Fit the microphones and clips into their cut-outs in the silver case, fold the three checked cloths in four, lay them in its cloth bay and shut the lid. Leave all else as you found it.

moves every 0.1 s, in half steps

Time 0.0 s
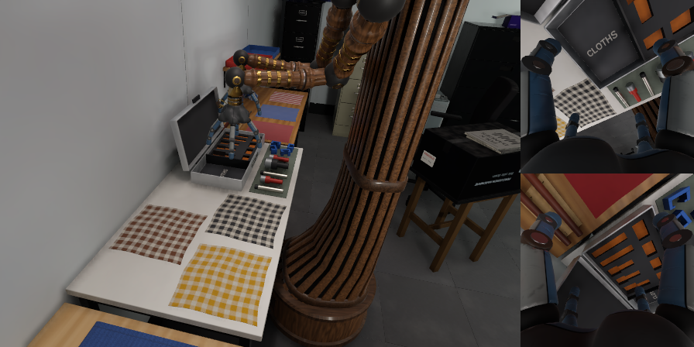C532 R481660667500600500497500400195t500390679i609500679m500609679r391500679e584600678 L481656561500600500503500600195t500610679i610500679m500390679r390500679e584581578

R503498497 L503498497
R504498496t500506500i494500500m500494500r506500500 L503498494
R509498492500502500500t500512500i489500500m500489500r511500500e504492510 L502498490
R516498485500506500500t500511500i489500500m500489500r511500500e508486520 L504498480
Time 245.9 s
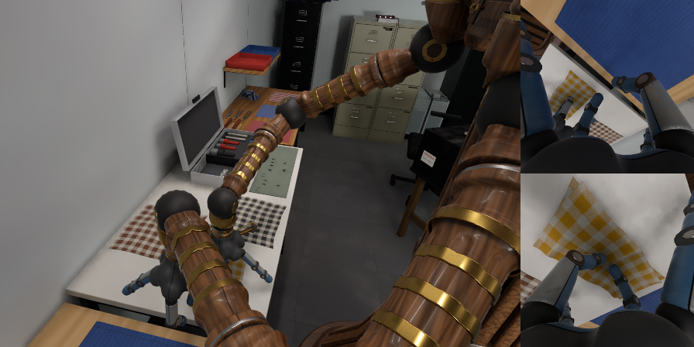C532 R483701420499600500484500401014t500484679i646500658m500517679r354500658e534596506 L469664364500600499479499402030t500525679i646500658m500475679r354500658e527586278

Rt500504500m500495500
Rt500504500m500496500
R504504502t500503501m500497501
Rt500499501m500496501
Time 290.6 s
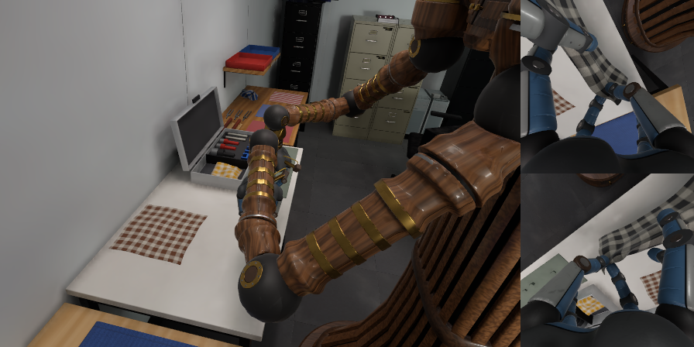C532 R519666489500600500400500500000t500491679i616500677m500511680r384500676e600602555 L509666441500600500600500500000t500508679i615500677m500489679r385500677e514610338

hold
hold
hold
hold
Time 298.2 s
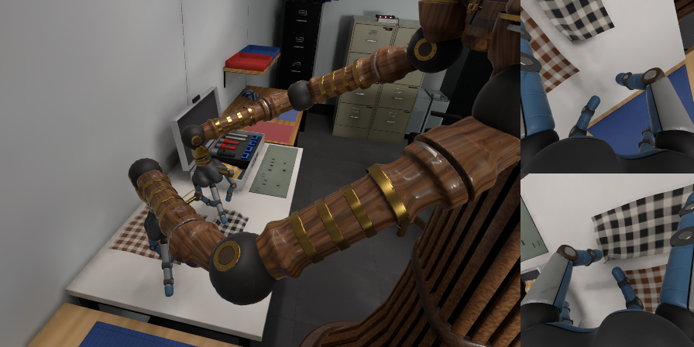C532 R474685496531595504408531478034t500473679i644500659m500527679r354500657e545589531 L455677418525597501597475500050t500535679i646500657m500466679r357500660e503596336

R511496471493466507500 L507478417499500520500e530514409
R508498471493466507500 L509480418499500520500e534512411
R508500471494468508500 L509478418499500523500e538508415
R510502469494468508500 L510478425499500520500e537506425
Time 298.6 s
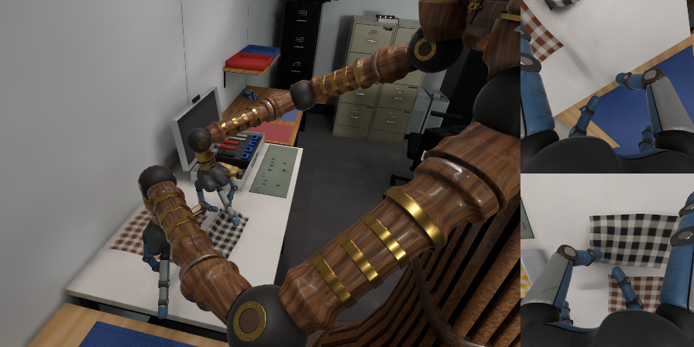C532 R475685488523597507416524450034t500473679i644500659m500527679r354500657e547589533 L455672397505600501600495501050t500535679i646500657m500466679r357500660e512600314

R509500472494466508500 L509482434500500514500e530502442
R509500472493466510500 L507488449498500507500
R508500471491468508500 L504492466
R509504472493468507500e500496503 L503496483
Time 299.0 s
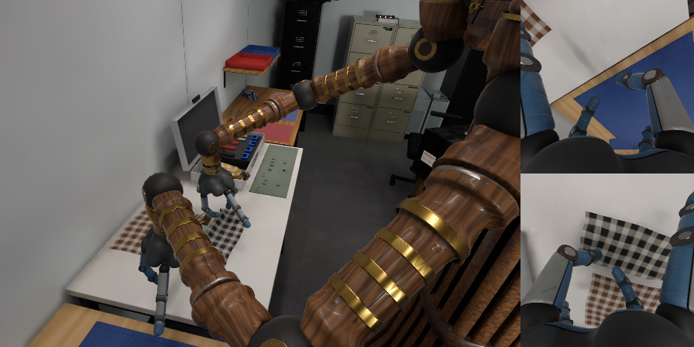C532 R477686482515599507431516429034t500473679i644500659m500527679r354500657e549590535 L456669388500600501600500500050t500535679i646500657m500466679r357500660e518600303

R508502473494468508500
R508500473493468510500 L501498499499500501500
R509500472491466508500
R509500472494466508500
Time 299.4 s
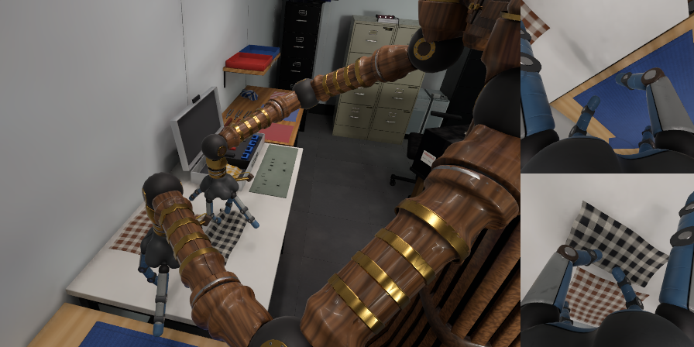C532 R478686476507600505451508413034t500473679i644500659m500527679r354500657e550589537 L456669387500600500600500500050t500535679i646500657m500466679r357500660e518600303

R511502471494468508500
R508502473493470507500
R506500478493474507500
R506500483496480507500e497494503
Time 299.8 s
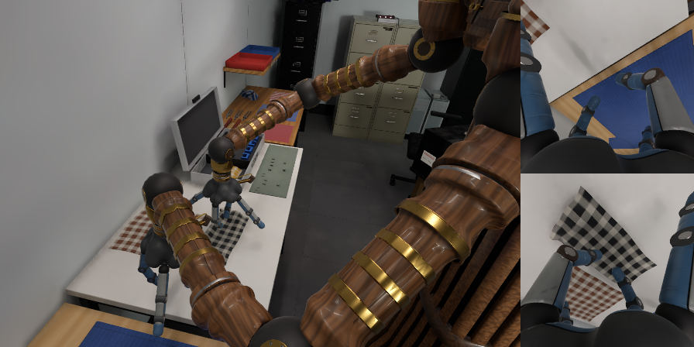C532 R479687470501600501471501404034t500473679i644500659m500527679r354500657e552589538 L456669387500600500600500500050t500535679i646500657m500466679r357500660e518600303

R505500487497486503500e496494501
R504498493499492501500
hold
hold
hold
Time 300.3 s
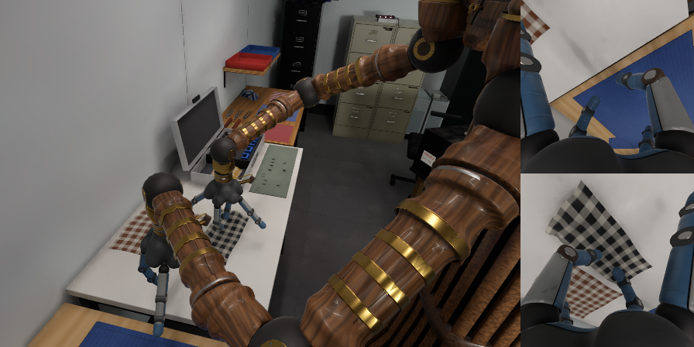C532 R479687469500600500476500403034t500473679i644500659m500527679r354500657e551588539 L456669387500600500600500500050t500535679i646500657m500466679r357500660e518600303

hold
hold
R501500501 L501498501
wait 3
R503502500t500496500m500504500
R503506500
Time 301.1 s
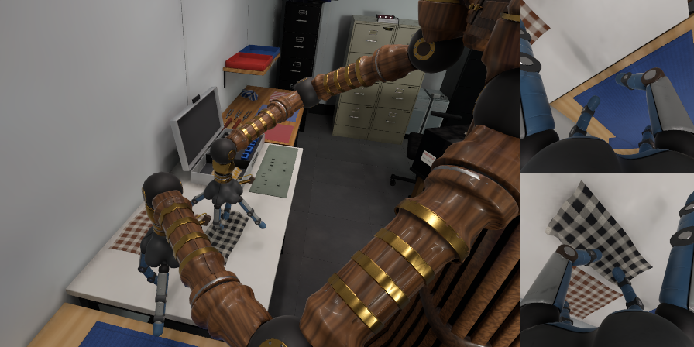C532 R479687469500600500476500403035t500473679i644500659m500527679r354500657e551588539 L456669387500600500600500500050t500535679i646500657m500466679r357500660e518600303

R501512501500502500500
R500518500
R500524500499502501500
R500526500499502501500
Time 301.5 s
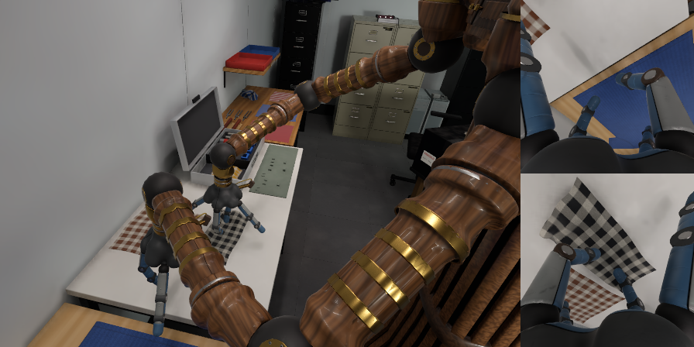C532 R479692469500600500474500403042t500470679i644500659m500531679r354500657e552591537 L456669387500600500600500500050t500535679i646500657m500466679r357500660e518600303

R500528503500504500500
R500528500
R500524500
R500518500500502500500
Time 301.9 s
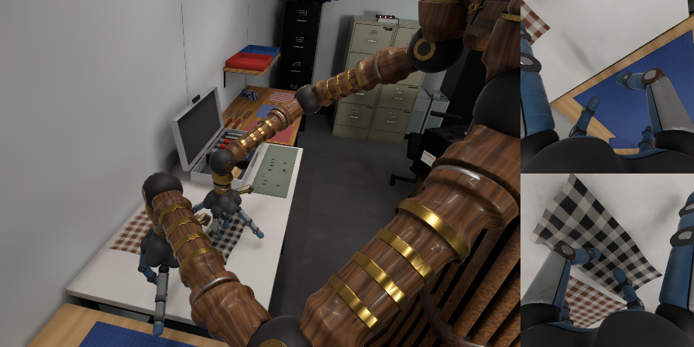C532 R478698469500600500473500404042t500470679i644500659m500531679r354500657e552594535 L456669387500600500600500500050t500535679i646500657m500466679r357500660e518600303

R501514501
R500508500
hold
R503500500
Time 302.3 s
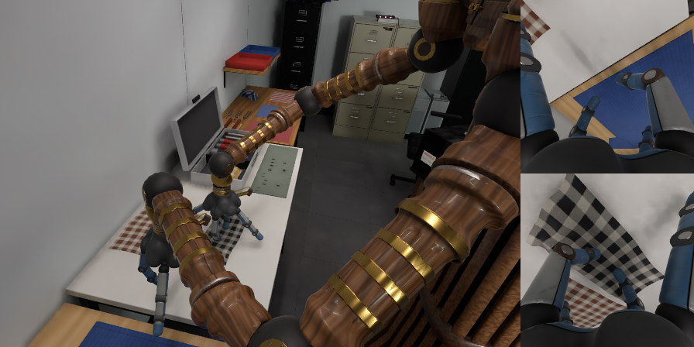C532 R478700469500600500472500404042t500470679i644500659m500531679r354500657e552595534 L456669387500600500600500500050t500535679i646500657m500466679r357500660e518600303

hold
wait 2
R501500499
R501502499
R503502500
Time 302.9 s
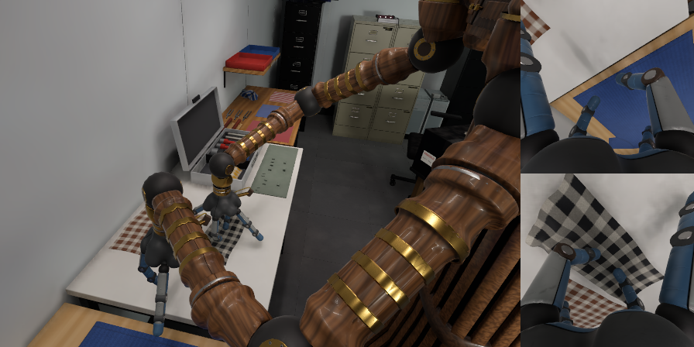C532 R478701469500600500472500404041t500470679i644500659m500530679r354500657e552595534 L456669387500600500600500500050t500535679i646500657m500466679r357500660e518600303

R501502501
R501504501
R503504500
Rt500499501
Rm499501501
hold
hold
Rt500498501
Rm499502501
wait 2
Rt500504500i502500498m500496500
Rt500505500
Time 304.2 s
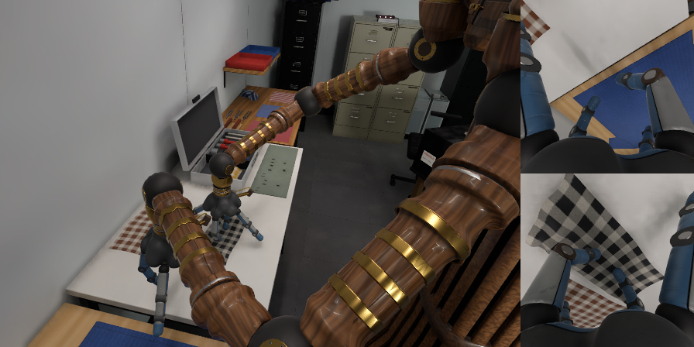C532 R478701469500600500472500404040t500470679i644500659m500530679r354500657e552595534 L456669387500600500600500500050t500535679i646500657m500466679r357500660e518600303

Rt500505500m500495500
Rt500504500m500496500
Rt500504500m500496500
Rt500504500m500496500
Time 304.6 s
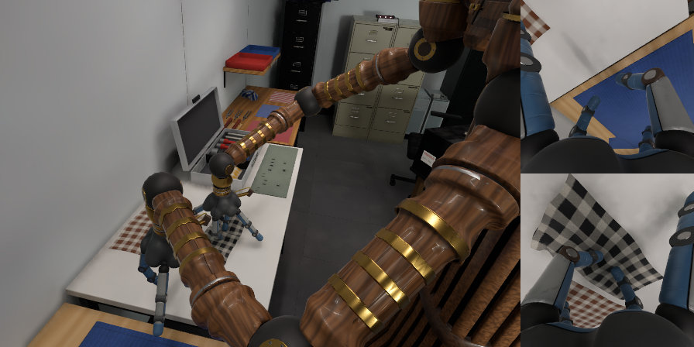C532 R478701469500600500472500404027t500477678i643500660m500524678r354500657e552595534 L456669387500600500600500500050t500535679i646500657m500466679r357500660e518600303

Rt500504501m500496501
R503506500t500504501m500497501
Rt500504500m500496500
R503504500t500499500m500496500
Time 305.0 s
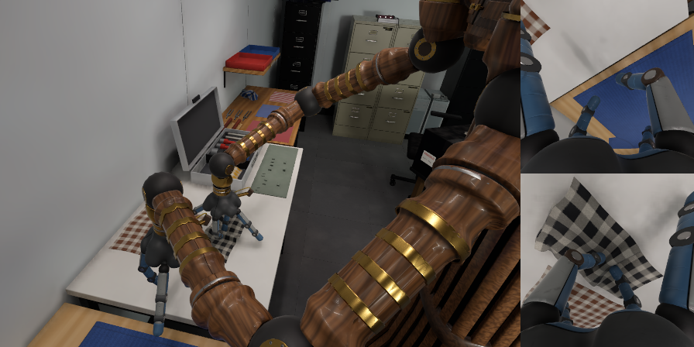C532 R478701469500600500472500404017t500482679i643500660m500519678r354500657e552595534 L456669387500600500600500500050t500535679i646500657m500466679r357500660e518600303

R503504500499500501500t500498500m500496500
R503504500m500496501
Rm500496501
Rm500496501
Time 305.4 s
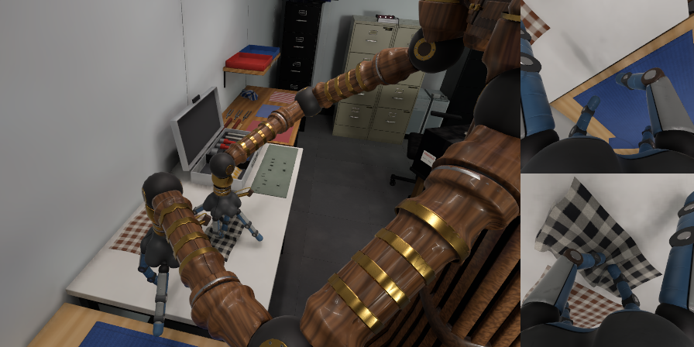C532 R478701469500600500472499404013t500482678i643500660m500514678r354500657e553595534 L456669387500600500600500500050t500535679i646500657m500466679r357500660e518600303

Rm500496500
Rm500495500
R504506502m500496500
Rm500495502
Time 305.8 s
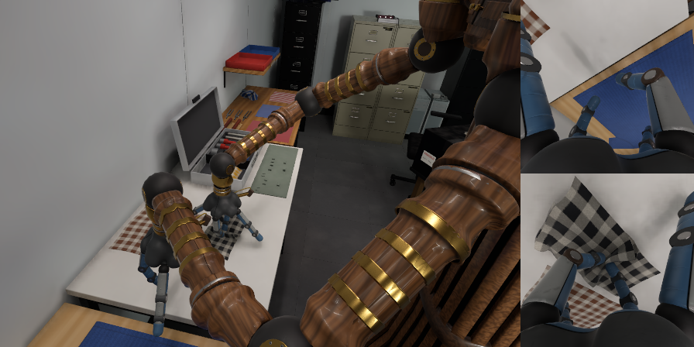C532 R478701469500600499472499404007t500481678i643500660m500508679r354500657e553595534 L456669387500600500600500500050t500535679i646500657m500466679r357500660e518600303

Rm500496502
R503506503t500509496i501500499m500489493r503500503
R503506503t500517491i497500502m500480484r505500505
Rt500522488i493500505m500474478r508500506
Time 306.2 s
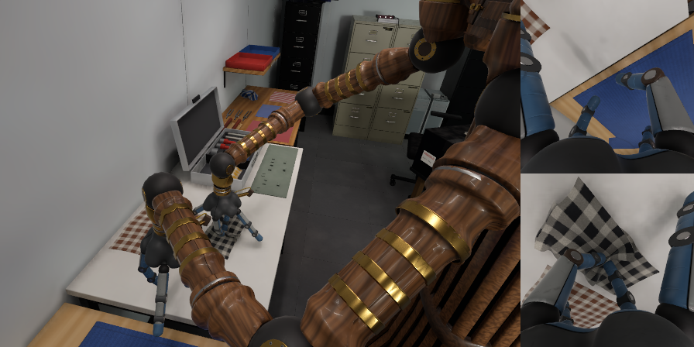C532 R478701469500600499472499404001t500483678i641500662m500504678r356500659e553595534 L456669387500600500600500500050t500535679i646500657m500466679r357500660e518600303

Ri492500506m500474479r508500506
Ri495500504r508500506
Ri498500501r508500505 L503498500
Rr508500505
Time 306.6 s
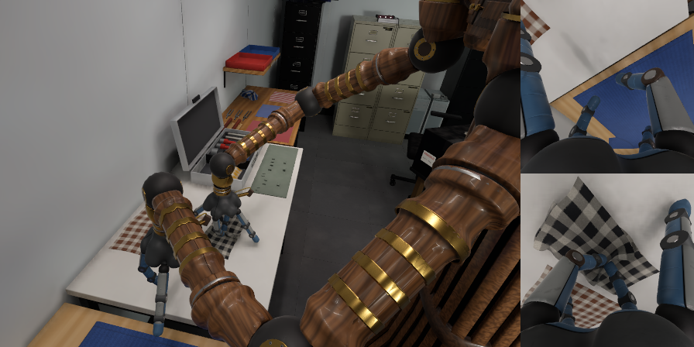C532 R478701469500600499472499404000t500485677i630500671m500505678r366500667e553595534 L456669387500600500600500500050t500535679i646500657m500466679r357500660e518600303

Ri500500499r508500505
Ri502500498r508500505
Rr508500505
Ri505500497r509500504
